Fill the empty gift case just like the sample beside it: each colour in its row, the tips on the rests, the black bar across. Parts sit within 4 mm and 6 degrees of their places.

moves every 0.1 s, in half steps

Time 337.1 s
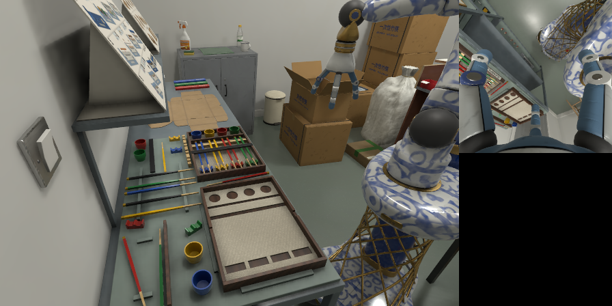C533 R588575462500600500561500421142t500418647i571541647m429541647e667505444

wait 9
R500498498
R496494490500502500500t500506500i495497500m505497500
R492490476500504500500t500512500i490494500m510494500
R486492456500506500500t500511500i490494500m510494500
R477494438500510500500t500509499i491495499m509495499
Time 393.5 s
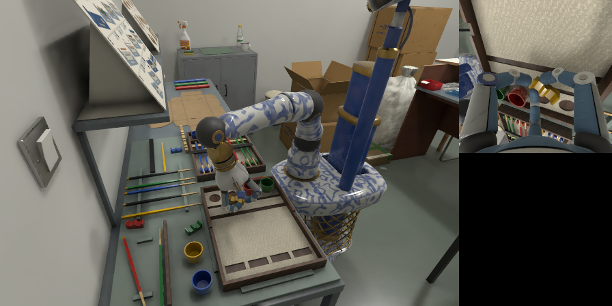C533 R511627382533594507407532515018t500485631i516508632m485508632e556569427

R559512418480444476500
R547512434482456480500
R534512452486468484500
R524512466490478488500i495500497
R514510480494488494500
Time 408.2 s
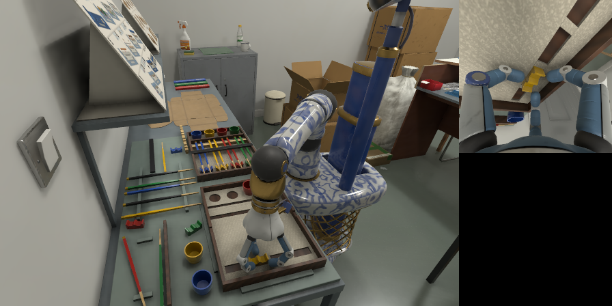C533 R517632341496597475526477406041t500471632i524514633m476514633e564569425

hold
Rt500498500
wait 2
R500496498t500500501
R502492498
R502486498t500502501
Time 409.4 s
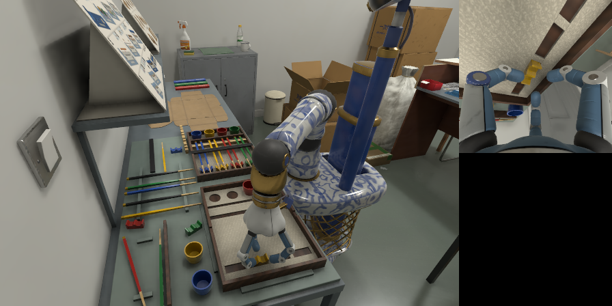C533 R518628340495597475526477406040t500472633i524514633m476514633e564569425

hold
R496492512500502500500t500505500i496497500m504497500
R488488526500506498500
R478486546500512498500i495497500m504497500
R471486564502516496500t500503500m503498500
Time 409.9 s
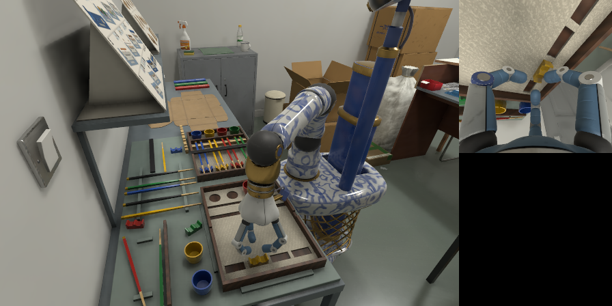C533 R514626348495597475519477405031t500476633i520511633m480512633e564565429

R463486588504522496500t500500499i497499498m503499498
R453488604504528496500t500499500i499500500m501499500e506462552
R449488614504530494500t500499499i498499499m502499499e506466552
R447488618504530494500t500502499i496498498m504498498
R445490620504532494500t500501500i499500500m500500501
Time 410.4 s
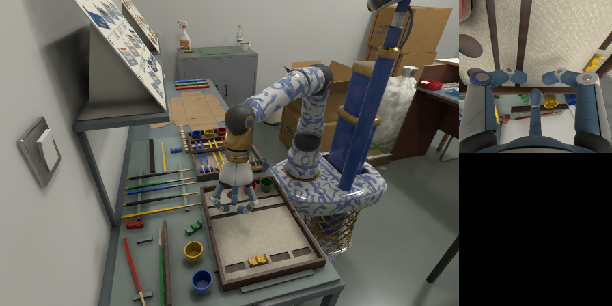C533 R500623378494597479492478403025t500477631i517510631m483510631e565555443

R445492620504532496500t500502500i498499499m502499499
R445492620504532496500t500501502i502501502m498501502
R447492620504532496500t500501501m498501501
R445494618504532496500e492492528
R445496618504532496500e490496520
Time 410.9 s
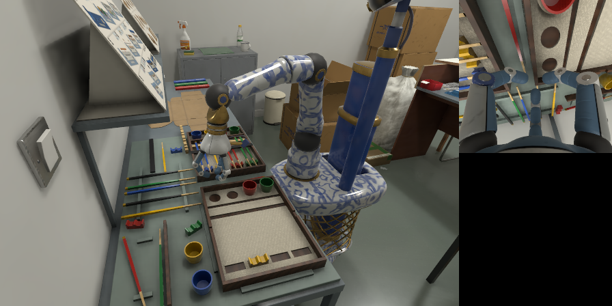C533 R485621411492598483462481409027t500479633i518511633m482511632e563550456

R447496618504532496500
R447496618504532496500
R445498620504532498500
R445500620504532498500
R447500618504532498500
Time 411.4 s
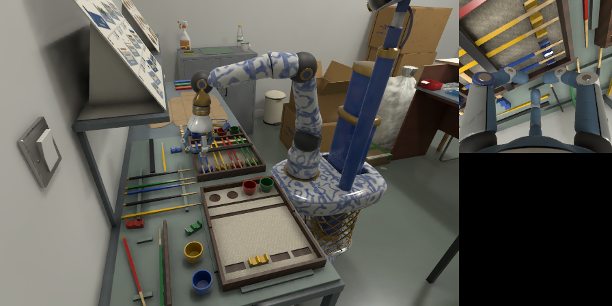C533 R470620444491599488436485425027t500479633i518511633m481511633e557550460

R445502618504532498500e458514496
R445504620502532500500e450520496
R445504618502532500500
R447506618502532500500
R447510618502532500500
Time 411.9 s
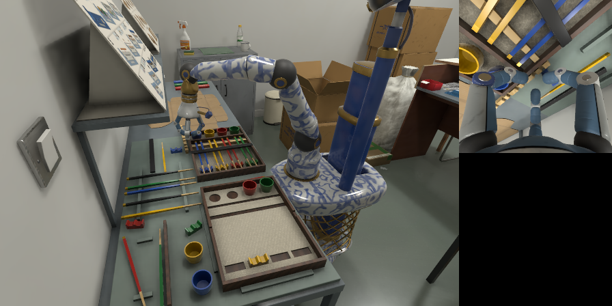C533 R454622478490599492416487448027t500479633i518511633m481511633e542556462

R449514616502532500500
R451518610502530502500
R459522594502526502500
R467522574502522502500e454532522
R476522550502514502500e468524512
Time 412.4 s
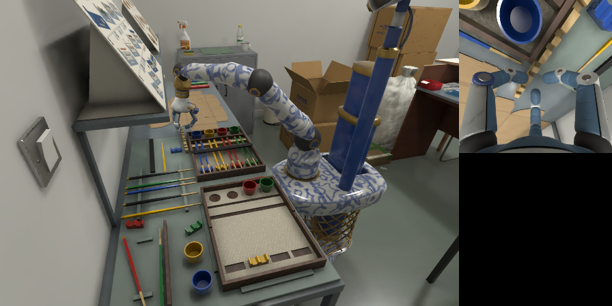C533 R443627503488599496405488470027t500479633i518511633m481511633e524566470

R484522530502508502500
R492516516500504502500
R498512506500502502500
R500506502
hold
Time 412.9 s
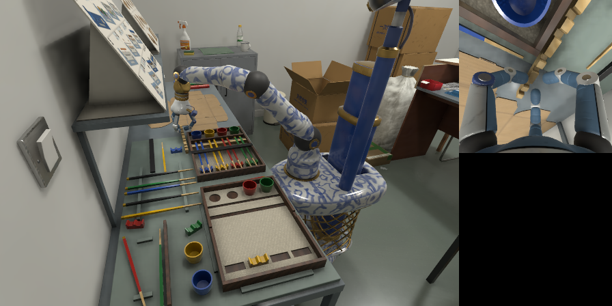C533 R441631507487599497405487472027t500479633i518511633m481511633e521568472

hold
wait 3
R500504500500500498500
R498510500
R498516500502500498500
R500518502
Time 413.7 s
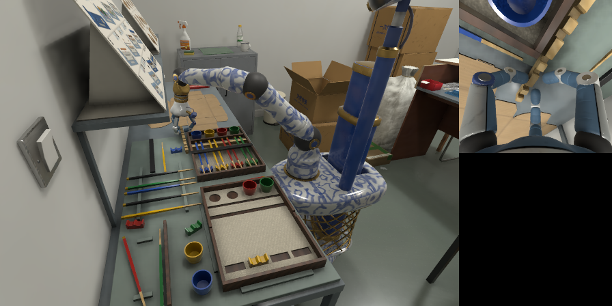C533 R441634507488599497405488472027t500479633i518511633m481511633e521569471

R500514500
R500508500
R500504500
hold
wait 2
Rt500505500i496497500m504497500
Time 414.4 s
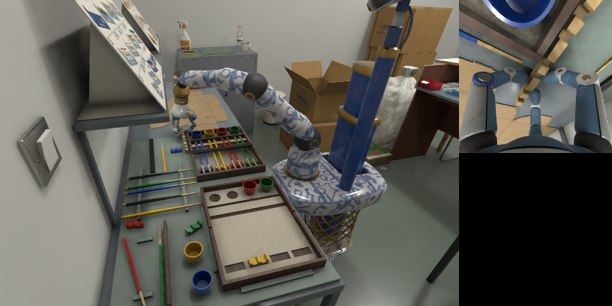C533 R441635507488599497405488472027t500479633i518511633m481511633e520569471

hold
Rt500505500i495497500m504497500
Rt500504500i495498500m505498500
Rt500500499i498499499m502499499
Rt500503497i495496496m506497496
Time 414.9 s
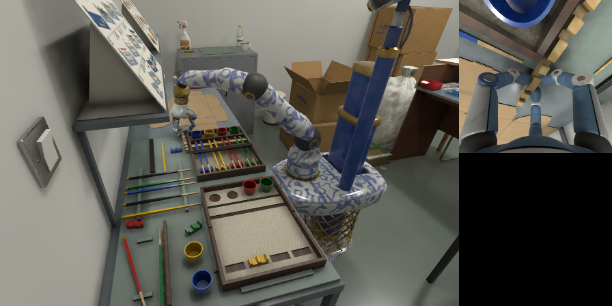C533 R441635507488599497405488472017t500483633i513508633m486509633e520569471

Rt500506495i492494493m508494493
Rt500508495i492494493m508494493
Rt500509495m507494495
Ri496494496m504494497
Ri498493498m502494499
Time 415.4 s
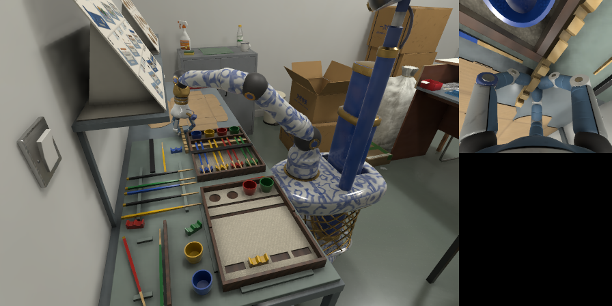C533 R441635507488599497405488472009t500483632i508507629m493508629e520569471

Rm501493499
hold
R500492500
R500480500i500493497m499493498
R502466496i500493498
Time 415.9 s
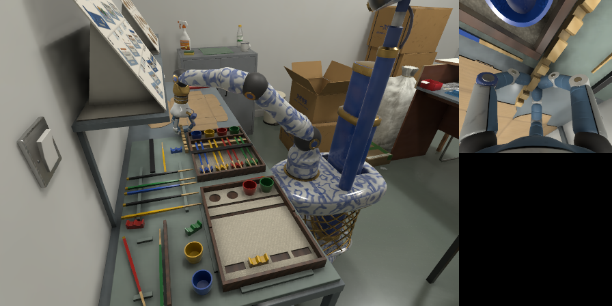C533 R441633507488599497405488472009t500483633i508507630m493507630e520569471

R504454486t500508494i501493498m498493499
R510448468500498502500m497493499
R516452448500494504500t500507496i496496496m503496497
R527458426504484504500e548470462
R539468406508470502500e564464453
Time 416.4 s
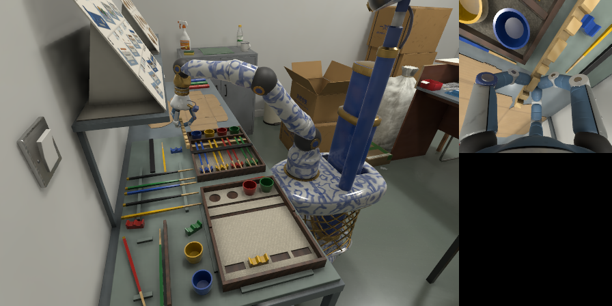C533 R444621495486599498407486466009t500483632i507507630m492507630e529563467

R551476394510454500500t500508495i496495496m503495496e574460459
R559484392512442496500
R563492391514434494500
R563498395516430492500
R563500401516428490500
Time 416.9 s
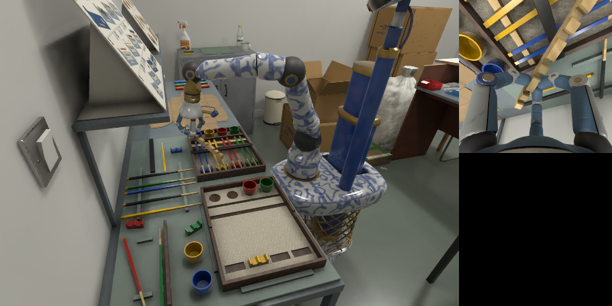C533 R461617466488599504439495421009t500483632i507507630m493507629e550553460

R563500407514426488500
R563502413512428488500
R559506420510432488500
R551506432510438488500e522498492
R544508444508448488500e514500488
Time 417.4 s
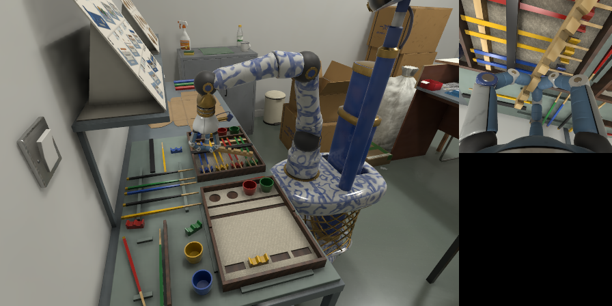C533 R478618443493599510501510401009t500483632i507507630m493507629e560549460

R534508458504462490500
R522508472502474494500
R514508482502482496500
R508508490500490496500
R504506494500496498500
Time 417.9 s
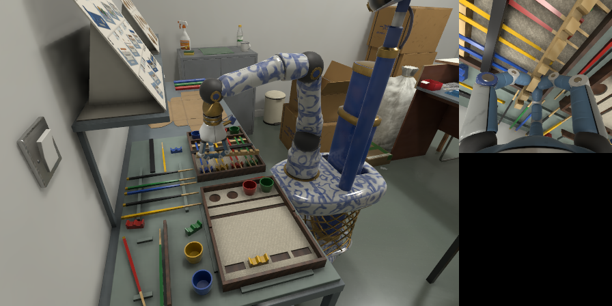C533 R484621436496599512525512404009t500483632i507507630m493507629e561549459

hold
hold
R500500502
hold
B500502500
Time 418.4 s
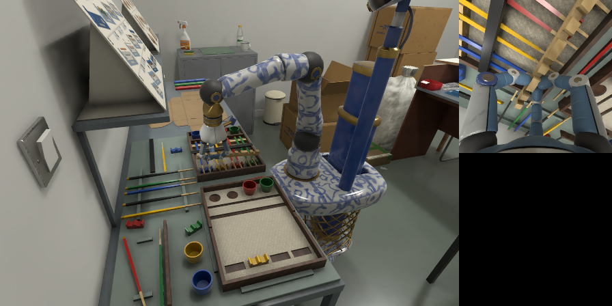C533 R484621436496599512526513404009t500483632i507507630m493507629e561549458

B500509500
B500518500
B501526500
B501534500
B501540500
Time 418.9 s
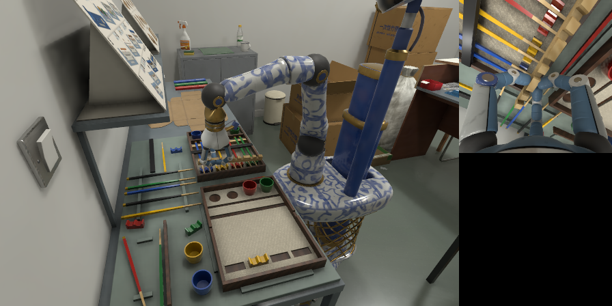C533 R486621425496599512526512404009t500483632i507507630m493507629e564549448

B501545500
B501548501
B501550501
B501550500
B501548500
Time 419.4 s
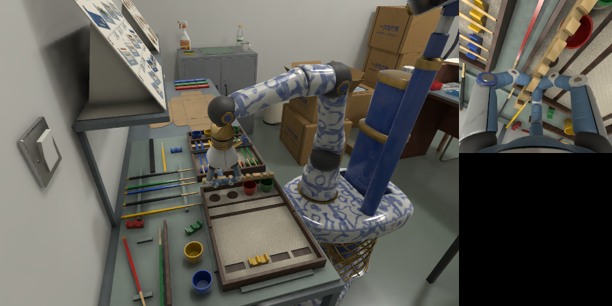C533 R493621399496599512526512404009t500483632i507507630m493507629e570549422

B501544500
B501539500
B501532500
B500524500
B500516500
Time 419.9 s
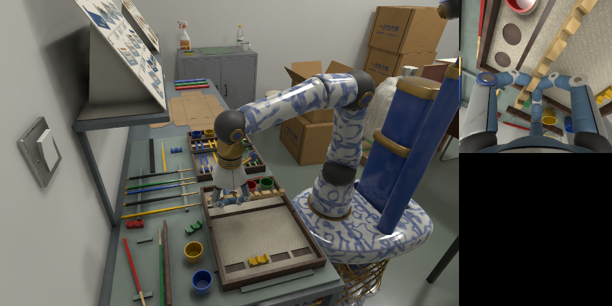C533 R498621379496599512526513404009t500483632i507507630m493507629e575549403

hold
hold
hold
hold
hold
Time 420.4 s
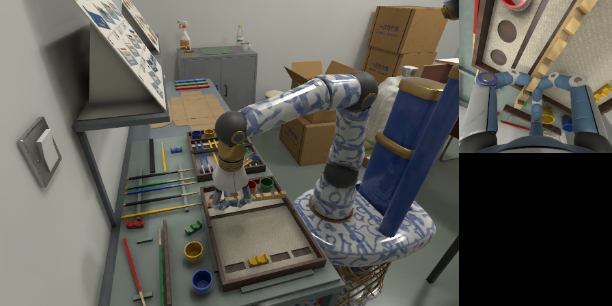C533 R498621378496599512526513404009t500483632i507507630m493507629e576549401

hold
R500492500
R502486502
R502498502
R504518502
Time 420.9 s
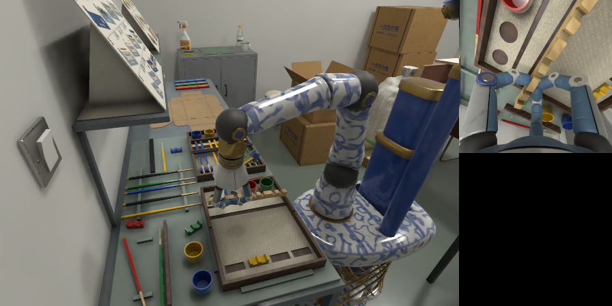C533 R499620378496599512526512404009t500483632i507507630m493507629e576549402

R504530502
R504532502
R500526500
R500516500
hold
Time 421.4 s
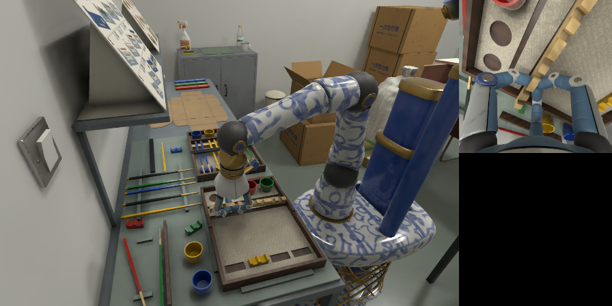C533 R499627379496599512526513404009t500483632i507507630m493507629e576549401

hold
R500500500
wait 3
Ri497494496m503495498
hold
hold
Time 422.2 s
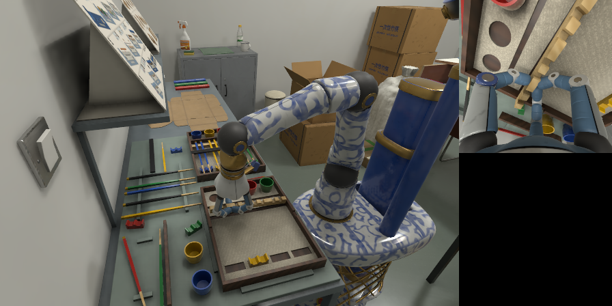C533 R499628379496599512526512404009t500483632i507507630m493507629e576549401

R498508502502502490500
R496518502502504482500
R496522500500502486500
R500518502
R502512502
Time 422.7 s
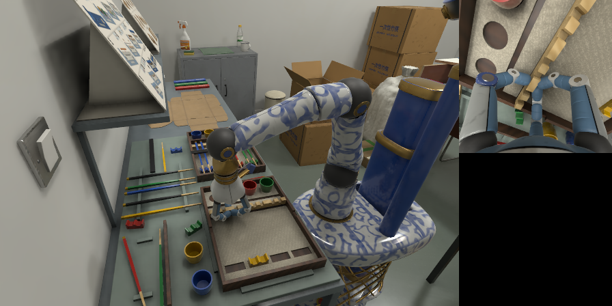C533 R499632379506599512525511404009t500483632i507507630m493507630e571552397

R500508500
R500506500
R500504500t500507496i497495497
R500502498
hold
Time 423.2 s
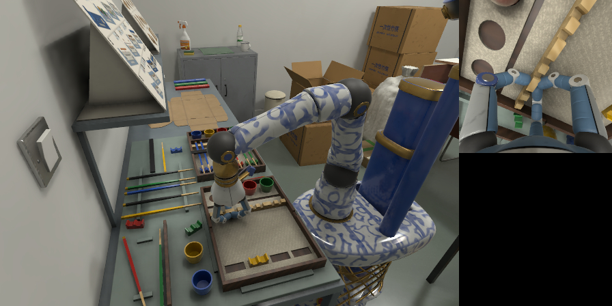C533 R499634379506599512526511404009t500483632i507507630m493507630e571552396

R500500500494500498500
R500498502486500496500
R500498504482500496500i498495497m502496497
R500500504484500496500
R500500502490500498500
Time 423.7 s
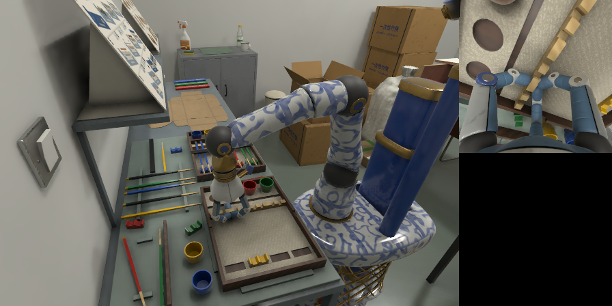C533 R499634379508600501526499403009t500483632i507507630m493507629e570551400

hold
hold
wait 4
Rt500504498i499497498m501498499
Rt500499500i499500500m501500500
Ri501500500m499500500
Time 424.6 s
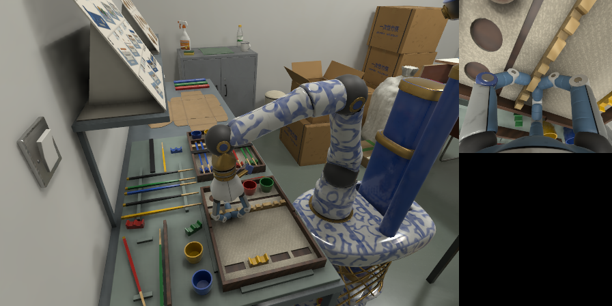C533 R499634379509600500526498403010t500482633i507508630m493508630e570551400

Rt500498500i502501500m498501500
Rt500498500i503501500m497501500
Rt500497499i503502500m497502500
Rt500496499i507503501m493503501
Rt500498500i507502502m493502502
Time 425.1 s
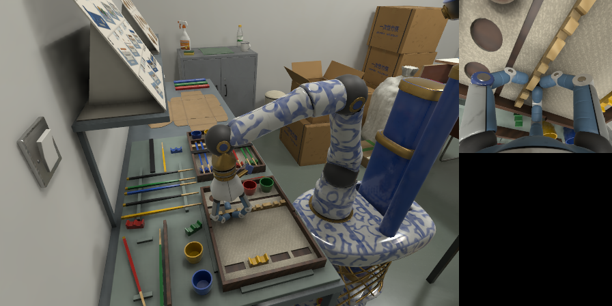C533 R499634379509600500526498403020t500478632i512510631m488510630e570551400

Ri507501502m493501502
Rt500501501m496500502
Rt500501500m497500501
hold
hold
R500494500
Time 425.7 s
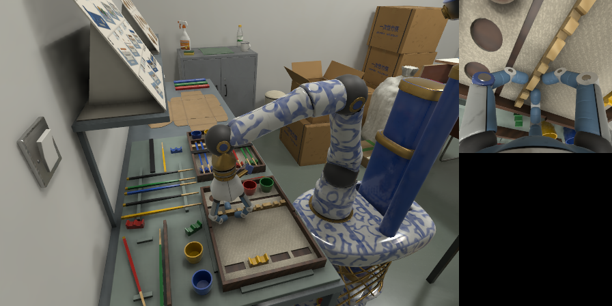C533 R499633379509600500526498403026t500479632i518511632m482511632e570551400

R500488500
R500482500
R500480500
R500486500
hold
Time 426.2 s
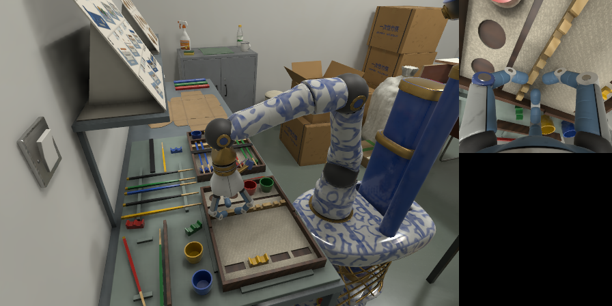C533 R499629379508600500526498403026t500479632i518511632m482511632e571551401

hold
hold
R496490504498500500500t500495500i506503500m495503500
R492480508496500502500t500489501i510506501m490506501
R482476516494502506500t500486505i514508507m486508507
R472474524490504508500t500484512i515508513m485508513
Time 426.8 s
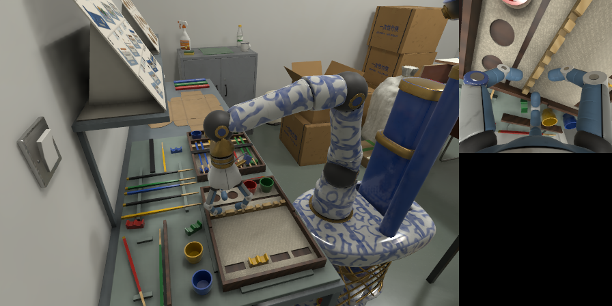C533 R496625381506600496525495403050t500467636i528517636m471517636e571550403

R460472536486504512500t500489511i511506511m489506511
R452472544482504514500
R446476550478506516500i502501502
R444482550476508518500t500498501m500500501
R448490544476508518500t500499500
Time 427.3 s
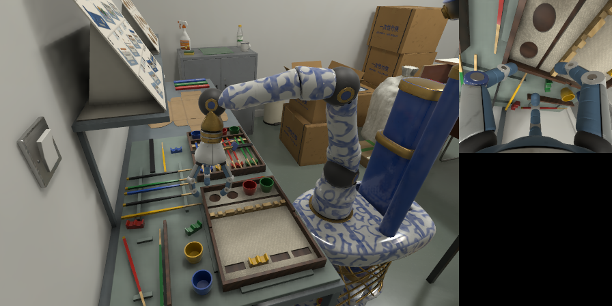C533 R482619393491597477521479405070t500458646i537522645m463521645e569549410

R456500536480508516500t500499500
R466508526482508512500e490502504
R476516518484508508500
R484524510490506506500
R490530506492504506500
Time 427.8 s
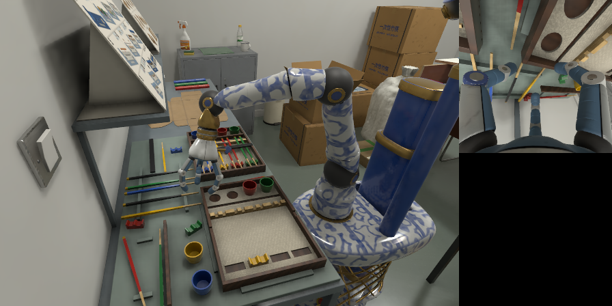C533 R474623398481591464518468407070t500457646i537522645m463521646e566550412

R494526500
R498520502498502500500
R500514500500502500500
R500508500
hold
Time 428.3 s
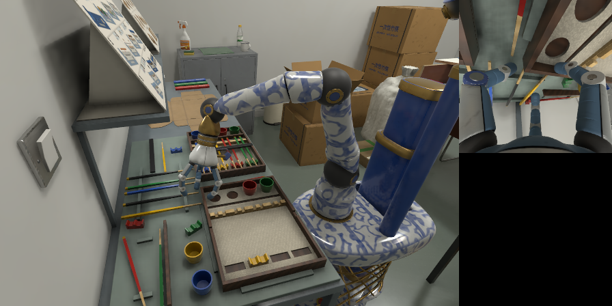C533 R473627399479591463517466407070t500457646i537522645m463521646e564550412

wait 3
R500500500
hold
hold
R498502500
R496506498
R496508498
R500510500
